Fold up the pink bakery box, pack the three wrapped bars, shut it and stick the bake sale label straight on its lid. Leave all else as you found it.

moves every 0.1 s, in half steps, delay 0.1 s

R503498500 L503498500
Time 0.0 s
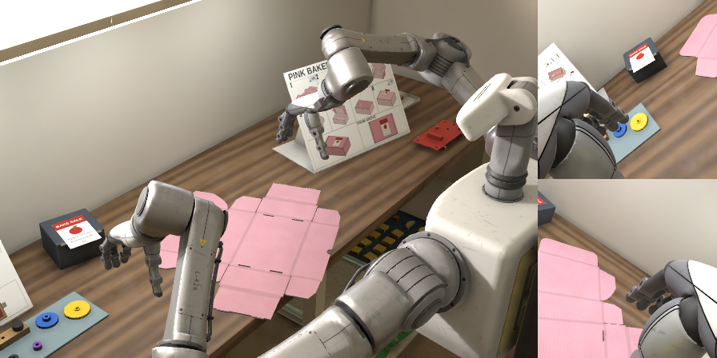C530 R521691606500600500428500570104t509490633i525612635m507613635r489613631e606653644 L443709513500600500572500430104t509510633i525388635m507387635r489387631e477704420

R503494500 L503492500
R503480500e499484501 L503478500e498482504
R504462499e499466501 L504462499e500464503
R504448499e500454500 L504448499e499452501
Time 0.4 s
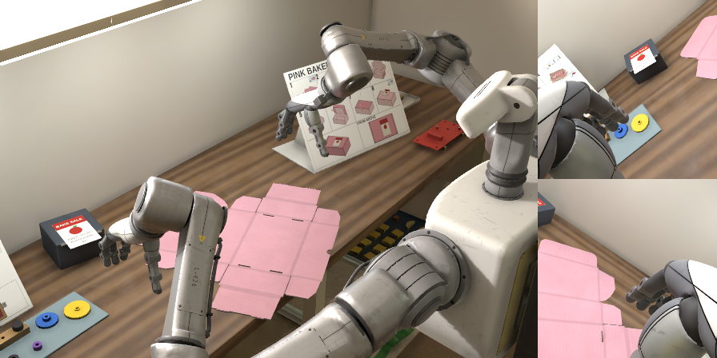C530 R521688606500600500428500570104t509490633i525612635m507613635r489613631e606652644 L443706513500600500572500430104t509510633i525388635m507387635r489387631e477703420

R504446499e499454499 L504446499e496452504
R503450500e499458499 L503450500e496454504
R503458500e499462501 L503456500e498460504
R504468502e499466501 L503466500e501466501
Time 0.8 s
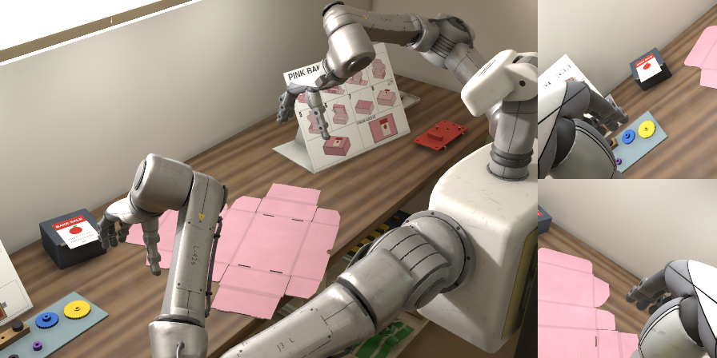C530 R521678606500600500428500570104t509490633i525612635m507613635r489613631e606642644 L444696513500600500572500430104t509510633i525388635m507387635r489387631e476693420

Re500480503 L503482500e501480501
hold
R503498500
L503496500
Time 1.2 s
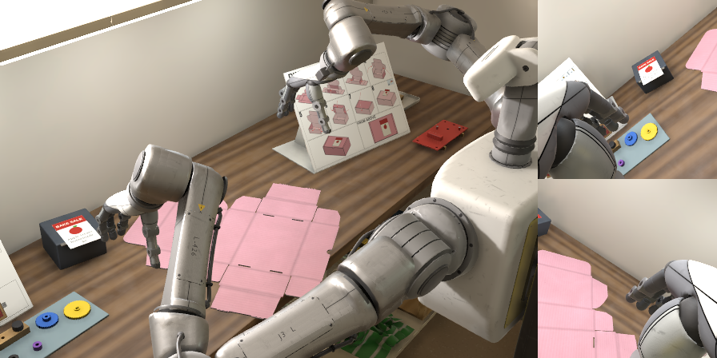C530 R522675606500600500428500570104t509490633i525612635m507613635r489613631e606637644 L443693513500600500572500430104t509510633i525388635m507387635r489387631e477688420

hold
R504498499
Ri499500500m500496500
Ri497500500m499475496r499483501
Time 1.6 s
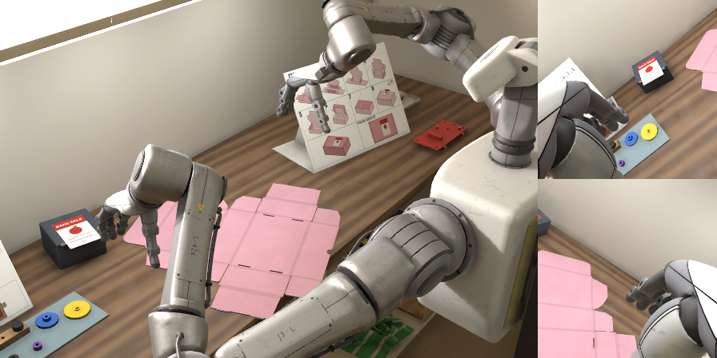C530 R521675606500600500428500570104t509490633i525612635m507613635r489613631e606637644 L443693513500600500572500430104t509510633i525388635m507387635r489387631e477688420

Ri494500500m499446477r499454491
Ri493500499m500444458r500434460
Rm501465454r501451443
Rm501487473r502479453
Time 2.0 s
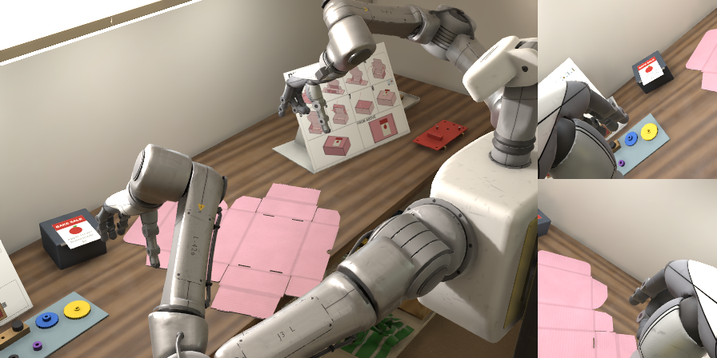C530 R521675606500600500428500570077t509490633i518612634m505553603r488552607e606637644 L443693513500600500572500430104t509510633i525388635m507387635r489387631e477688420

Rm501497490
Rm500499494r501500493
hold
Rr500500499
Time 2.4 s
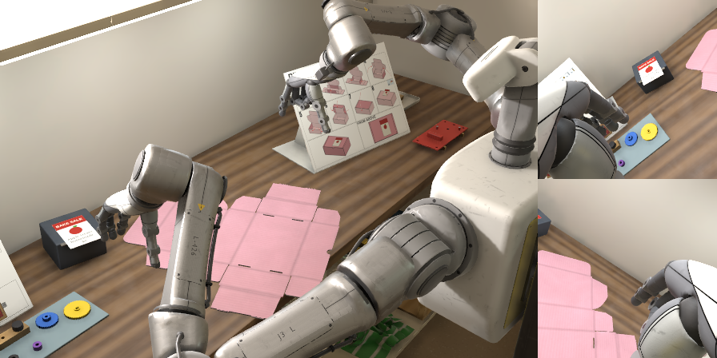C530 R521675606500600500428500570074t509490633i517612634m507547583r490543572e606637644 L443693513500600500572500430104t509510633i525388635m507387635r489387631e477688420

R503500494496500501500
R499506484490502504500e499506501
R496514471478502506500e499510501
R495518456467504508500e501518504
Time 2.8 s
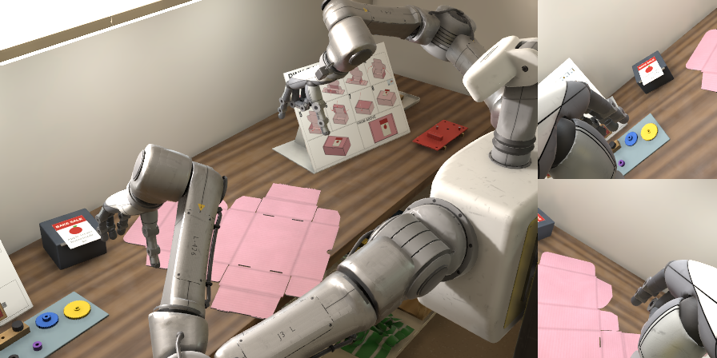C530 R521676604499600495429503570074t509490633i517612634m506547581r490543572e606637644 L443693513500600500572500430104t509510633i525388635m507387635r489387631e477688420

R494520443456508508500e503522506
R491520430444512510500e501524504
R490514417433516509500e503530506
R491504409420522507500e508536509
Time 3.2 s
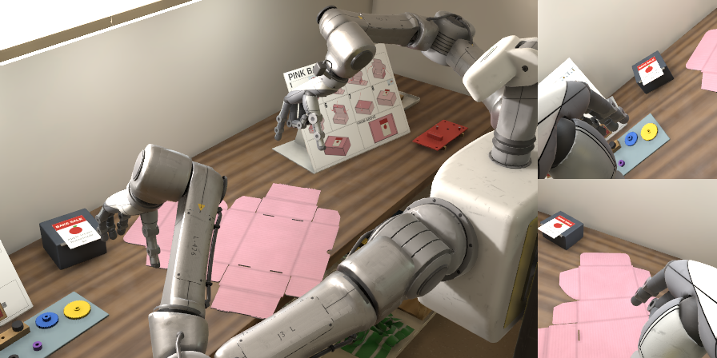C530 R518680589491592462433523570074t509490633i517612634m506547581r490543572e606641645 L443693513500600500572500430104t509510633i525388635m507387635r489387631e477688420

R488488406408530502500e507540507
R483472410397538496500e511542509
R477454421386546490500e514544509
R469436442376556482500e512554508
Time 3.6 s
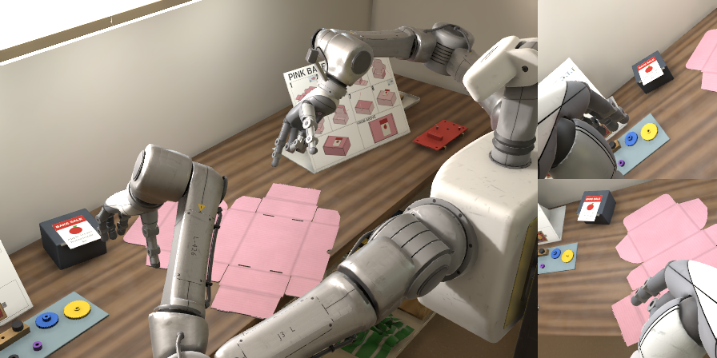C530 R514675568476549416449567554074t509490633i517612634m506547581r490543572e607648647 L443693513500600500572500430104t509510633i525388635m507387635r489387631e477688420

R459424472368562473500e518558511
R449424509362566463500e518558508
R439430549358568456500e519554507
R433440587352570450500e521550505
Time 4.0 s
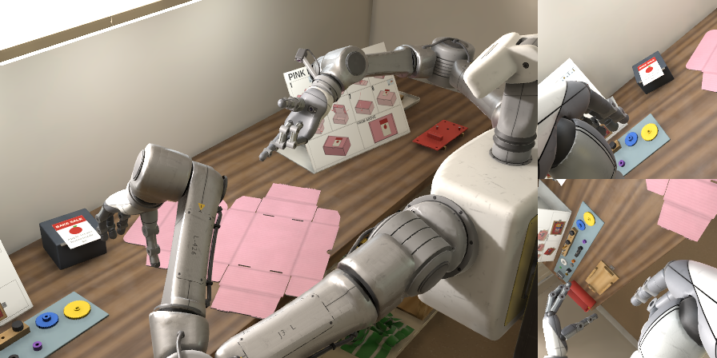C530 R502657564438477425481597486074t509490633i517612634m506547581r490543572e611657649 L444693513500600500572500430104t509510633i525388635m507387635r489387631e477687420

R436448614351570448500e517538504
R447464629355566447500
R461486632361562447500
R472514630369562451500e517502504
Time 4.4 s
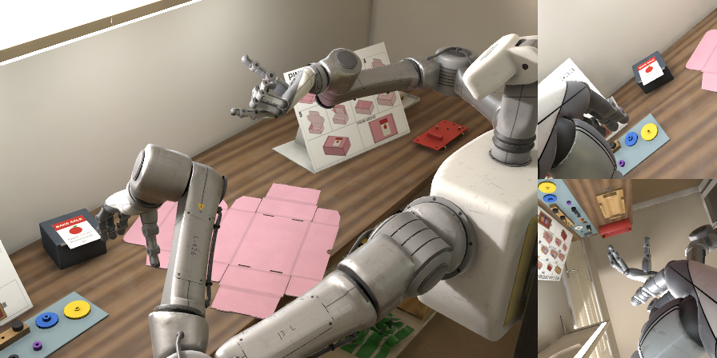C530 R487647591405469501484544412074t509490633i517612634m506547581r490543572e615663650 L443693513500600500572500430104t509510633i525388635m507387635r489387631e477688420

R483544631374564450500e514500504
R498576626381566449500e515502502 Le497502506
R512602618387568449500e515504502
R528624609391570450500e513508502
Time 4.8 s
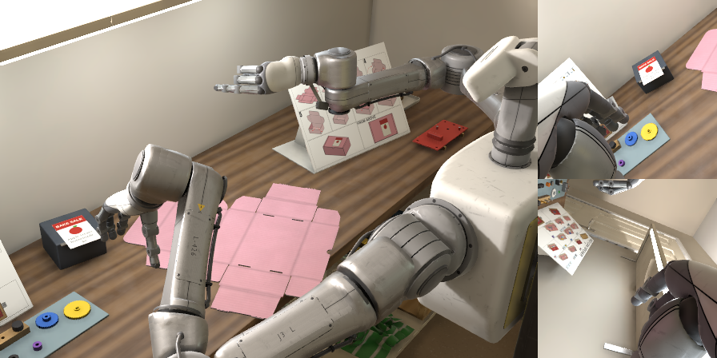C530 R484661620417531547445475420074t509490633i517612634m506547581r490543572e619662650 L443692513500600500572500430104t509510633i525388635m507387635r489387631e477688420

R542634597398572452500e507510502
R551640583403574453500e506514500
R562638566412574456500e503514500
R567626547426570459500
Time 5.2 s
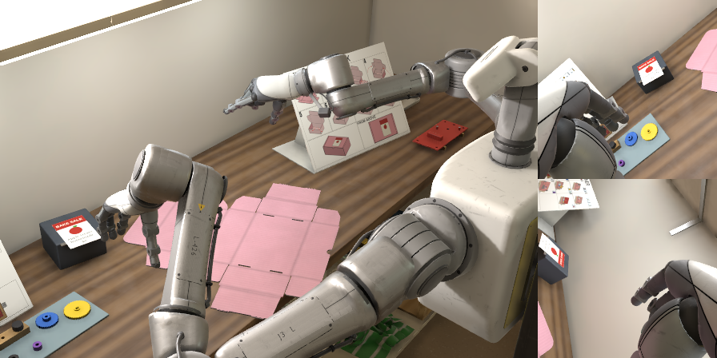C530 R494692639461586534408464486074t509490633i517612634m506547581r490543572e622664651 L443692513500600500572500430104t509510633i525388635m507387635r489387631e477688420

R569612532435564461500
R567594518444556465500
R562576509455550468500
R554562503466542471500
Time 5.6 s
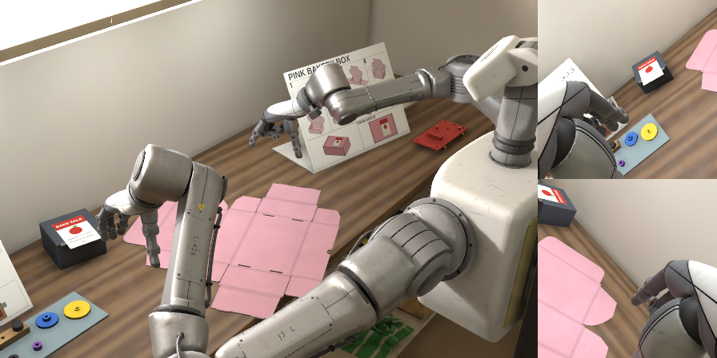C530 R509716643494600500408495538074t509490633i517612634m506547581r490543572e623668651 L443693513500600500572500430104t509510633i525388635m507387635r489387631e477688420

R543546499474532477500
R533530497482522484500
R521516497491512490500
R510506499496506496500
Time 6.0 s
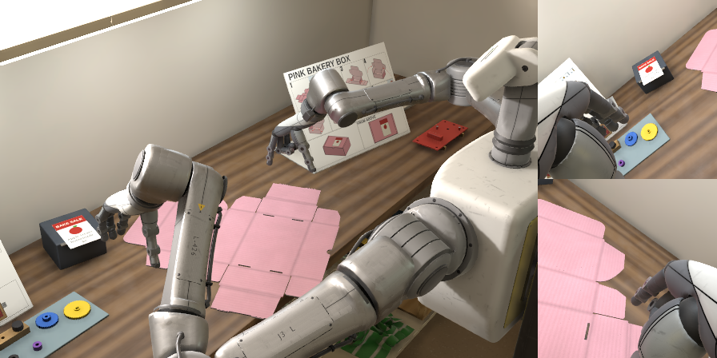C530 R517725643507598482419516556074t509490633i517612634m506547581r490543572e624670651 L443693513500600500572500430104t509510633i525388635m507387635r489387631e477688420

hold
R503498500
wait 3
R504498499
R504496499
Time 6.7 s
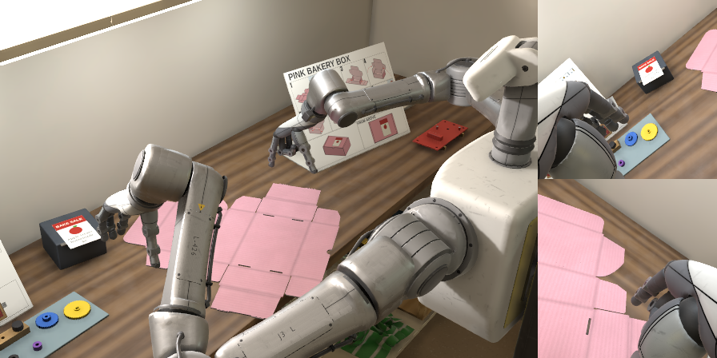C530 R518725643508598481420518557074t509490633i517612634m506547581r490543572e624670651 L443693513500600500572500430104t509510633i525388635m507387635r489387631e477688420

hold
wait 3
Li498500500m499509500r500503500
Li496500500m499532493r499526500
Li493500500m499556471r499558481
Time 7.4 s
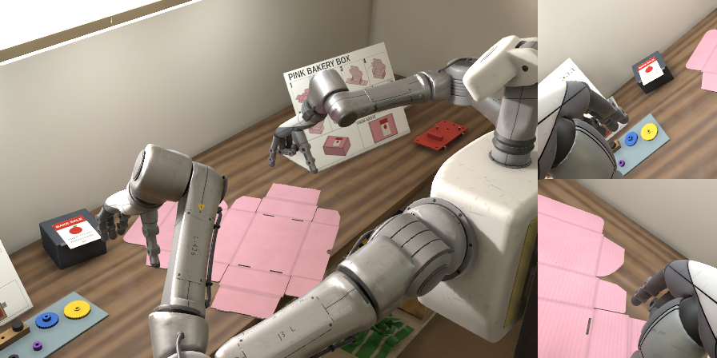C530 R518725642508598481420518557074t509490633i517612634m506547581r490543572e624670651 L443693513500600500572500430104t509510633i524388635m506389635r489387631e477688420

Li494500500m501551453r500562454
Li496500500m502530455r501538446
Lr502513464
Li499500500m500503490
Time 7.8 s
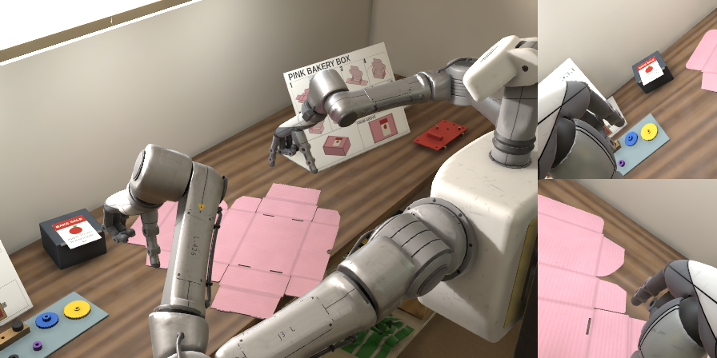C530 R518725642508598481420518557074t509490633i517612634m506547581r490543572e624670651 L443693513500600500572500430075t509510633i517388634m506450590r488455589e477688420

Lm500501497r501501493
hold
Rt501505501i500491502 L516504515500508503500t501495501i500504501
Rt501509501i499487502 L540514545500524503500t501491501i500508501
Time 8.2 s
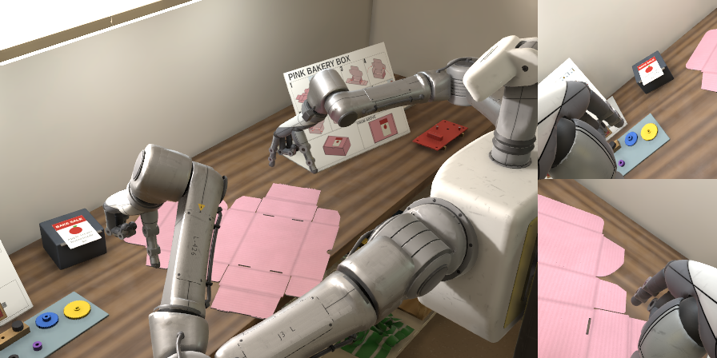C530 R518725642508598481420518557074t509490633i517612634m506547581r490543572e624670651 L443693513500600500572500430073t509510633i516388634m507453581r490457572e477688420

Rt502511500i500486501 L561524571500538506500t502489501i500511501
R504500502t502510500i500488498 L574528585500546506500t502492500i500505500
Rt502509499i500490495 L578530589500548506500t501498500i500504500
Rt502510496i500490492 L580530592501550507500t500502500i500499500
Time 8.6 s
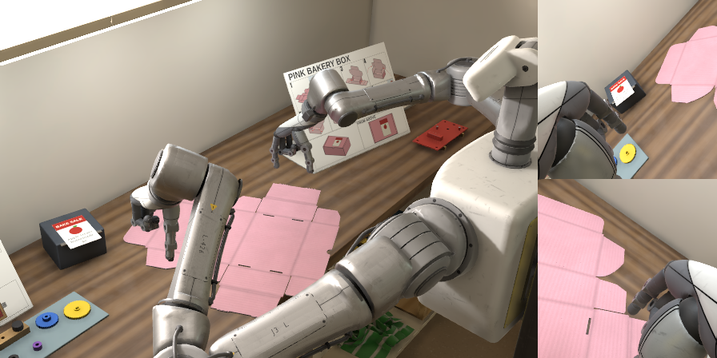C530 R518725643508598481420518557054t511502634i517596635m506547581r490543572e624670651 L454697526497600500553501415056t511499634i516399636m507453580r490457571e474691427

Rt503510492i500493492 L580532592503550506500t500493501i500509501m500500499r500499499e483540583
Rt503510490 L580532592501550504500t500500499i500501500m500500499r500499500e486542588
Rt501504495i500497496 L580532592501550504500t500501500e488538591
Rt501503496e497494500 L580532592503550506500t500489500i501511500m500500498r500500499e492532593
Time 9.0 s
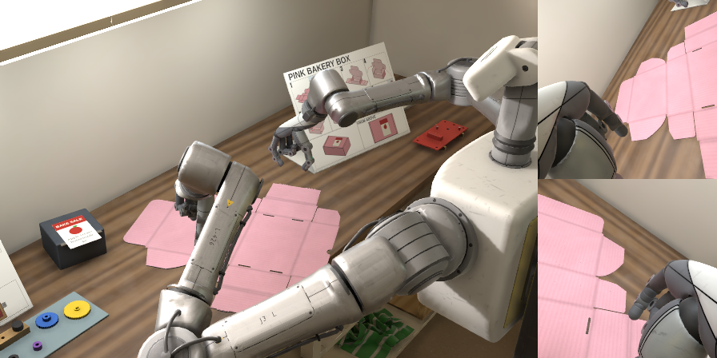C530 R518725643508598481420518557035t513515626i517585626m506547581r490543572e624670651 L470704545492600501520503402050t511495635i516404636m507453580r490456571e470698443

Rt500501502i500497500m500500499 L580532592501550507500t500499500i500499500m500500501r500501500e495530593
Rt500509500i501491498m500500497r500501497 L579532590500550506500t500495500i500504500m500500501e501526599
Rt500500499i500500499m500499500r499500500 L579532590501550504500t499506499i499493499e505524601
Rt500504497i500498498m500499500 L579532590503550506500e509520600
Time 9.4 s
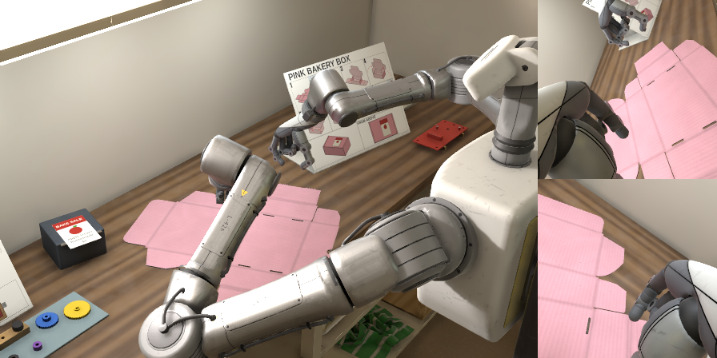C530 R518725643508598481420518557029t514519625i517580624m507548580r490543571e624668651 L486712565488599504483502401048t511493634i517405636m507453580r490457571e468703463

R503498497t500497498i499505501m500500501r500500502 L575530586503548506500e512516594
L568526579501544504500e515510589
L559524565501536504500i500499500
Ri500501500 L547518552501530504500
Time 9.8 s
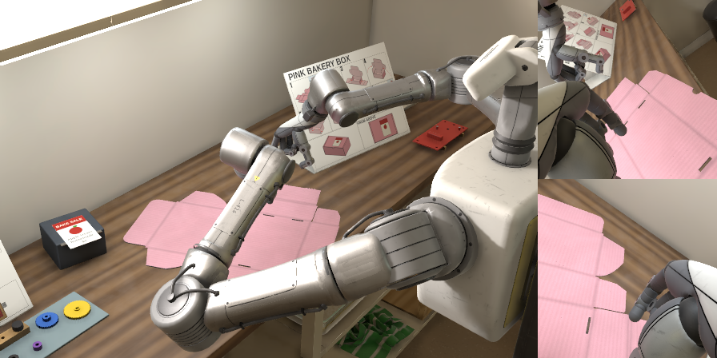C530 R518725643508598481420518557028t515520622i516581624m507547580r489544572e624668651 L501718583487599508451500413053t511497634i516402635m507453580r490457571e470706483

L531512534501520501500
hold
L503500500
R500498497501498501500
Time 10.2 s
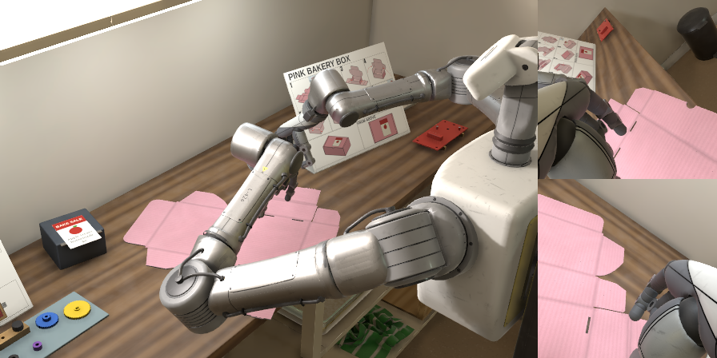C530 R519725643508598481420518557030t514519622i516582624m506547580r489544572e624668651 L508721592486599510438499421053t511497634i516401635m507453580r490457571e472706492

R501498499
hold
hold
R500498497
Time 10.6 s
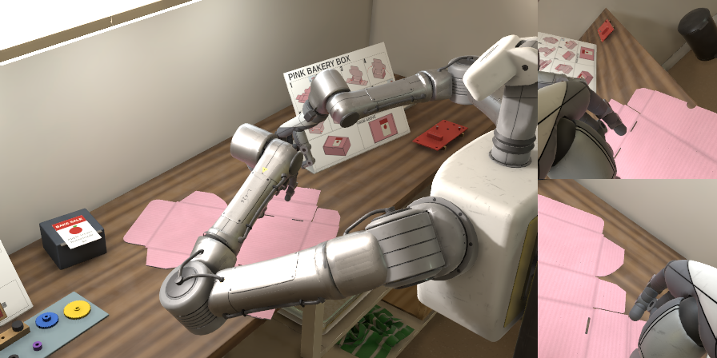C530 R519725643508598482419517556030t514519622i516582624m506547580r489544572e625669651 L508721591486599511439500421053t511497634i516401635m507453580r490457571e472707492

R499498496 L502496496
hold
hold
hold
B500497502
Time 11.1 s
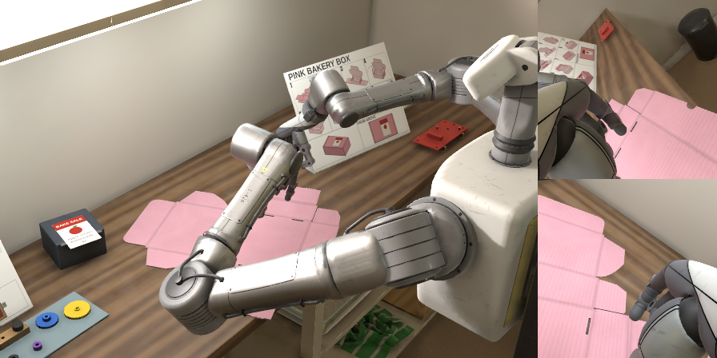C530 R518725643508598482419517556030t514519622i516582624m506547580r489544572e625669651 L508721591486599511439500421053t511497634i516401635m507453580r490457571e472706492

B501490508
B502479518
B503468528
R506500503 B504458536
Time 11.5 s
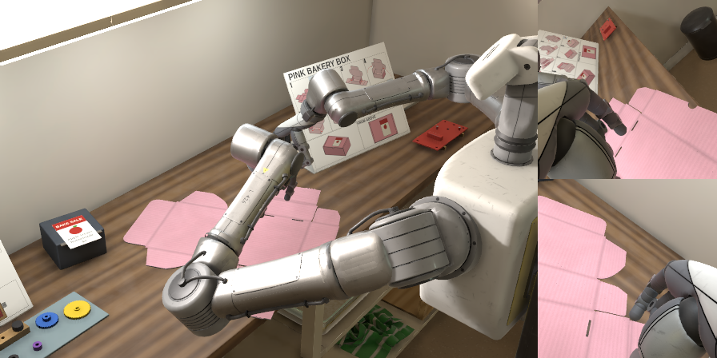C530 R517725643508598482418517554030t514519622i516582624m506547580r489544572e623669655 L507721591486598511441500420053t511497634i516401635m507453580r490457571e475706492

B505449542
B506442549
B507437554
B507434557
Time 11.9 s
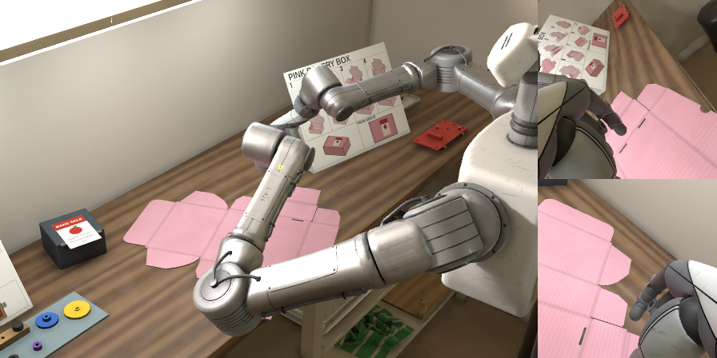C530 R513725647510598483412517544030t514519622i516582624m506547580r489544572e617669671 L510721595485598509451500413053t511497634i516401635m507453580r490457571e489706492

B507432558
B508433557
B508435555
B507440551
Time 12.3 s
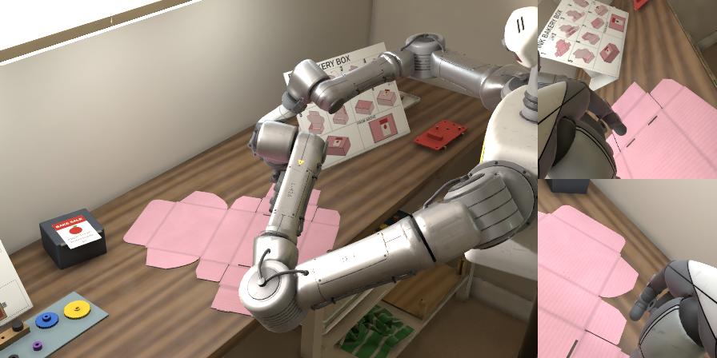C530 R506725652513598485406517528030t514519622i516582624m506547580r489544572e604669693 L512721600484598506466500406053t511497634i516401635m507453580r490457571e509706494

B505446546
L500498494 B504454540
B503463532
B503474522
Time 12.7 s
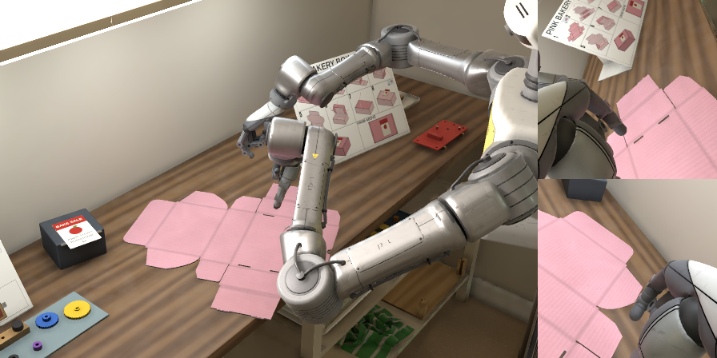C530 R500726655515598487403517515030t514519622i516582624m506547580r489544572e591669709 L513721604483599503480500402053t511497634i516401635m507453580r490457571e525706499

B502484513
hold
hold
hold
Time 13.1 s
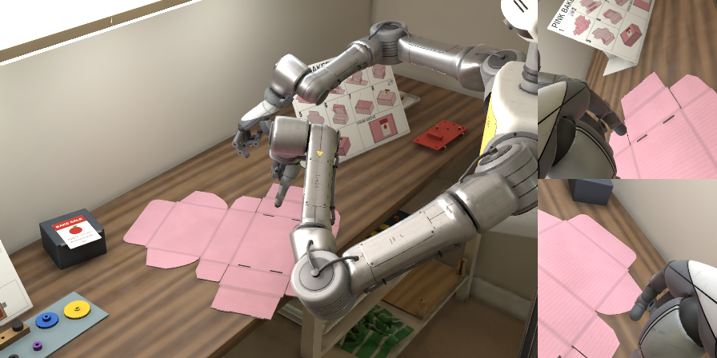C530 R497726656516598488402517510030t514519622i516582624m506547580r489544572e586669714 L512721606483599503484500401053t511497634i516401635m507453580r490457571e529706501

hold
hold
hold
hold
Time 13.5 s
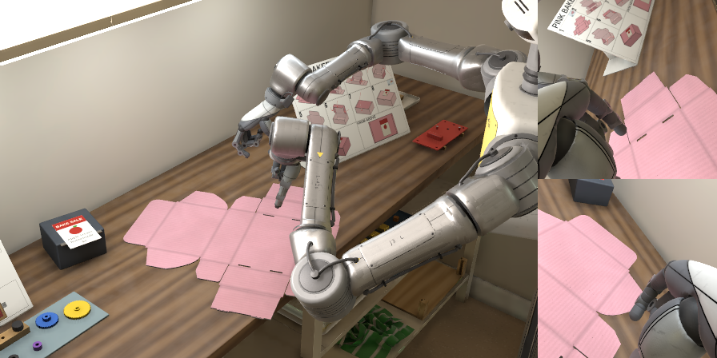C530 R497725655515598488402517510030t514519622i516582624m506547580r489544572e586669714 L512721605483598503484500401053t511497634i516401635m507453580r490457571e529706501

hold
R470508506 L502516496
R433518515 L500536497
R408528521 L499554499
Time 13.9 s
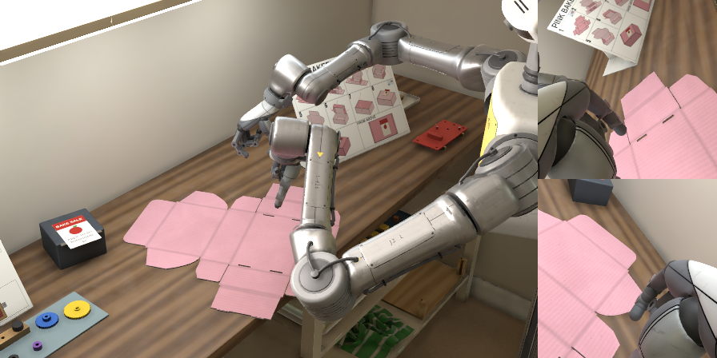C530 R495726656515598488402517510030t514519622i516582624m506547580r489544572e585669713 L513722605483598503484500401053t511497634i516401635m507453580r490457571e530707501

R398530524 L499562499
R395532524 L501564499
R397532523e429514421 L502562496
R404542522 L502556496
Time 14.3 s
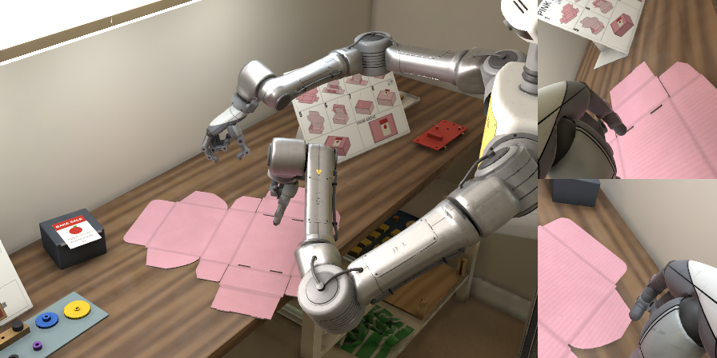C530 R474733661517598487402518510030t514519622i516582624m506547580r489544572e573673701 L512735605483599503484500401053t511497634i516401635m507453580r490457571e534713500

R414554521 L502550496
R443568514 L500544497
R471574507 L501538499
R493568504 L503530500
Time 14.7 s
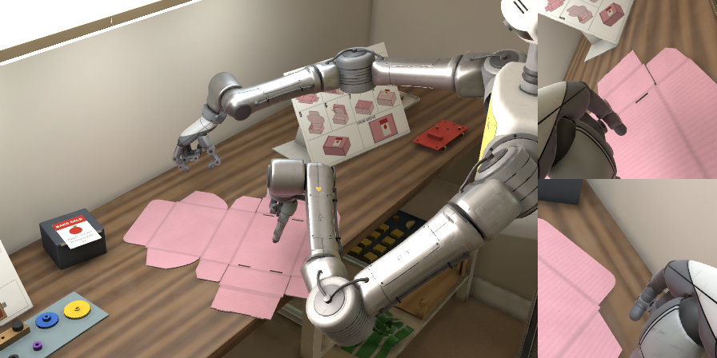C530 R456744665517598487402518510030t514519622i516582624m506547580r489544572e561678684 L511746605483599503484500401053t511497634i516401635m507453580r490457571e538719498

R501552501 L503524500
R504530499 L503514500
hold
R504498499
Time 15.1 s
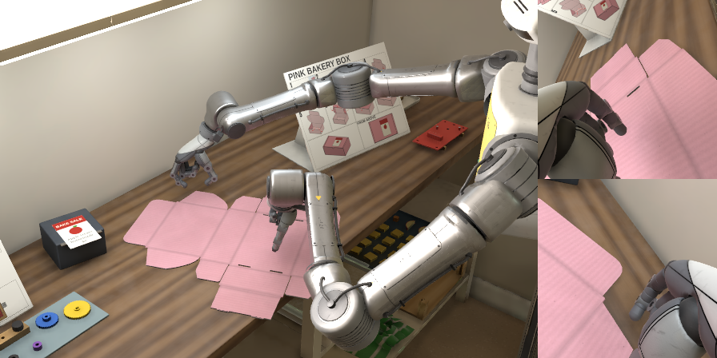C530 R455756666516598488402517510030t514519622i516582624m506547580r489544572e559685678 L512752605483599503484500401053t511497634i516401635m507453580r490457571e540721498

hold
L503500500
R503498500 L503512500
R504500502 L501524501
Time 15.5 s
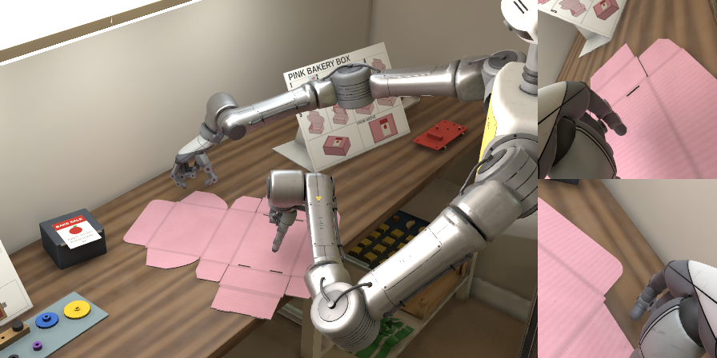C530 R455756666516598488402517510030t514519622i516582624m506547580r489544572e559685678 L512752605483599503484500401053t511497634i516401635m507453580r490457571e540721498

L501526501
R507500502 L501522501501500501500
L503512500
hold
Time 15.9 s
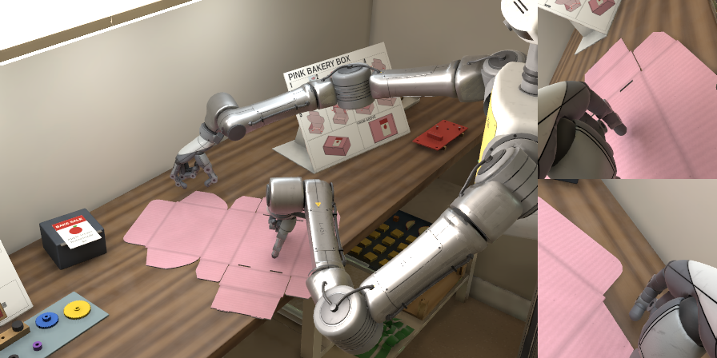C530 R455756666516598488402517510030t514519622i516582624m506547580r489544572e560685678 L511758605483598503484500401053t511497634i516401635m507453580r490457571e542724498

hold
hold
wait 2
R507496499
hold
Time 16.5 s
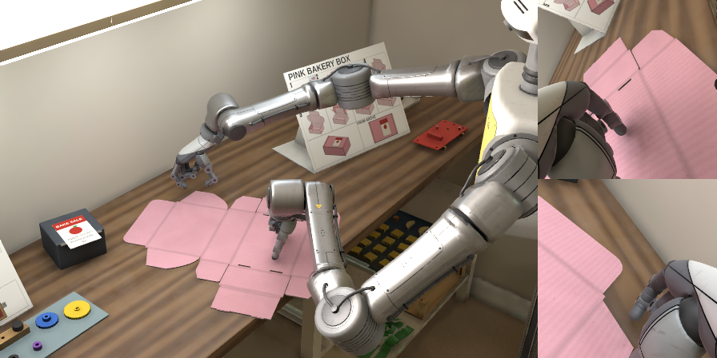C530 R455757666516598488402517510030t514519622i516582624m506547580r489544572e560685678 L511758605483598503484500401053t511497634i516401635m507453580r490457571e542724498

hold
hold
hold
L501504499
L501510499
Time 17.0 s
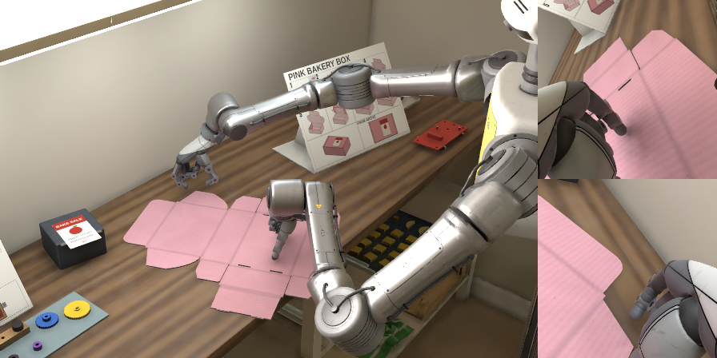C530 R455756666516598488402517510030t514519622i516582624m506547580r489544572e560685679 L511758605483598503484500401053t511497634i516401635m507453580r490457571e542724498

L503512500
L503512500
L501516499
L500518500i501499500
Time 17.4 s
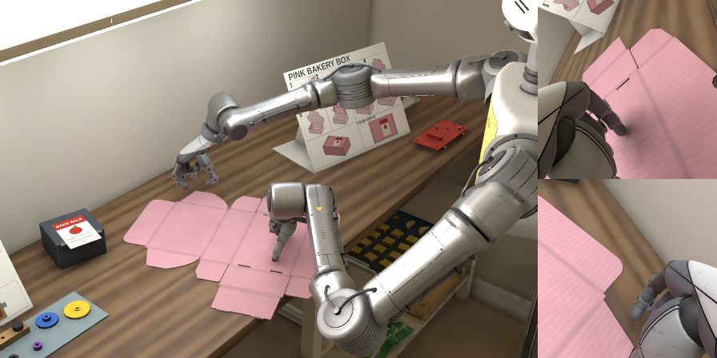C530 R456756666515598488402517510030t514519622i516582624m506547580r489544572e560685679 L512759605482598504484501401053t511497634i515402635m507453580r490457571e543725498

L500520500
R500500500 L500522497
L500522497
Lt500499500i502497500
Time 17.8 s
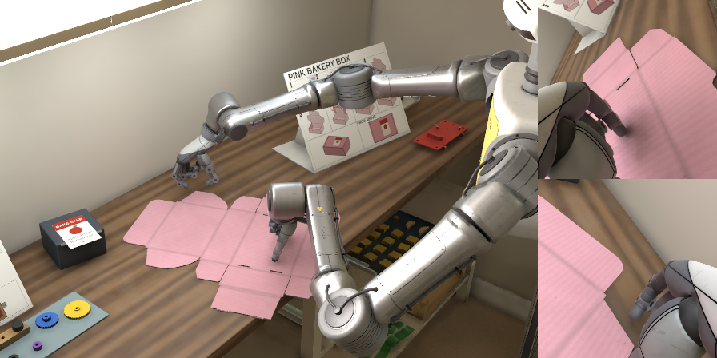C530 R456756666515598488402517510030t514519622i516582624m506547580r489544572e560686678 L512759605482598504484502401054t511498634i515403635m507453580r490457571e543725498

Lt500498500
hold
R501502501 Lt500498501
R499516501500500497500
R496530501
R496528498 L500524497i502497501
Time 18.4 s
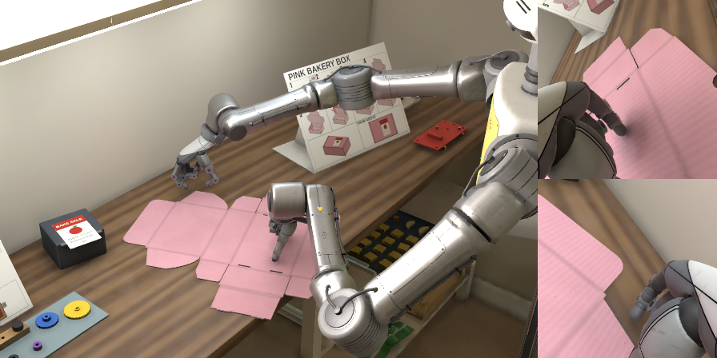C530 R455758666516598488402517510030t514519622i516582624m506547580r489544572e559686676 L512759605482598504484501401053t511497634i516402635m507453580r490457571e543725498

R500518500500500500500
R507508499 L501522499t500498500i502496500
R510504499 Lt500499500i502498500
R513502496 Lt500494500i501505500m500500499r500499499
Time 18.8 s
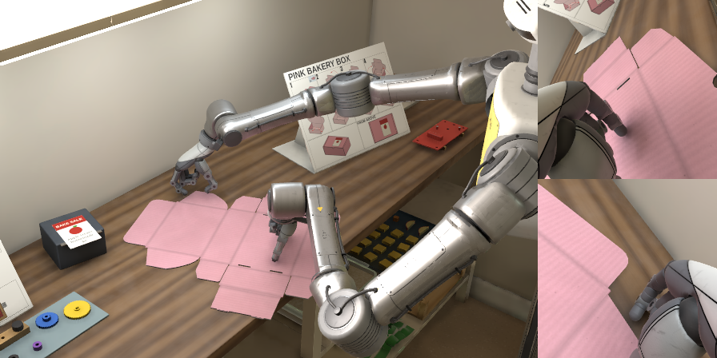C530 R455762666517598488402518510030t514519622i516582623m506547580r489544572e558688673 L512759605482598504484502401053t511497634i516402636m507453580r490457571e543725498

R516502494 Lt500487500i501512500m500500496r500500497
R517502495 Lt501487500i501511500
R519502497e509496519 L500522497t500490501i501507501m500500497r500500497
R516498497 Lt500492501i501505501m500500497r500500497
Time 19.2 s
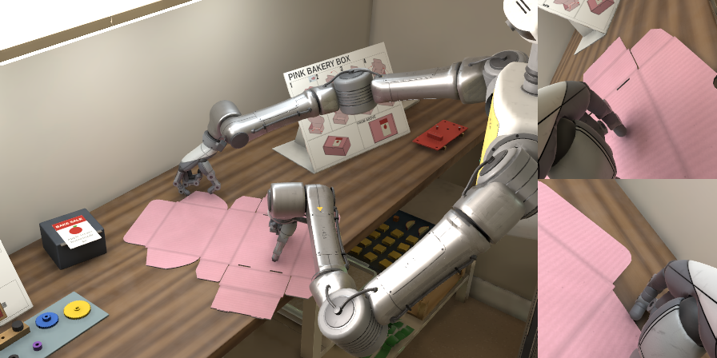C530 R457762665516598488402517510031t514519622i516584623m506547580r489544572e560689678 L512759605482598504484502401053t511498634i515403635m507453577r490457569e543725498

R511494498 Lt500494501i501503501m500500497r500500497
R506488497i501492499 Lt500496500i501502500m500500497r500499498
R506478497500500500500i501490499 Li501501500m500500499
R509466498500500503500i501489498 Lt500497500m500500502r500499501
